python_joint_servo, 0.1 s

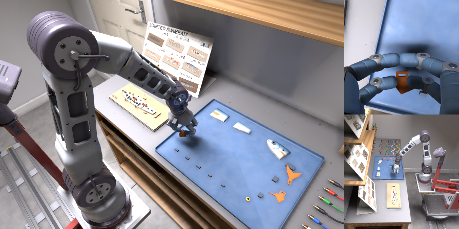R joints 5 9 135 11 25 58, 719 -17 70, 21 6 -98, 30 -95 0, 0, tips 18 -8 130, 18 5 130, -18 14 131, -18 -14 131. Torso joints 303. Base. Camera 290 -466 806, 44 54 -72, 70 -71 -9
arm.servo_j([0.092, 0.152, 2.364, 0.194, 0.430, 1.005])
arm.gripper.move(0.000)
arm.move_thumb(0.018, -0.008, 0.130)
arm.move_index(0.018, 0.005, 0.130)
arm.move_middle(-0.018, 0.014, 0.131)
arm.move_ring(-0.018, -0.014, 0.131)
torso.move(0.303)
base.move(0.000, 0.000, 0.000)

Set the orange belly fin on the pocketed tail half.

arm.servo_j([-0.083, 0.154, 2.357, 0.093, 0.416, 1.338])
arm.move_thumb(0.018, -0.007, 0.129)
arm.move_index(0.018, 0.002, 0.129)
arm.move_middle(-0.018, 0.011, 0.129)
arm.move_ring(-0.018, -0.011, 0.129)
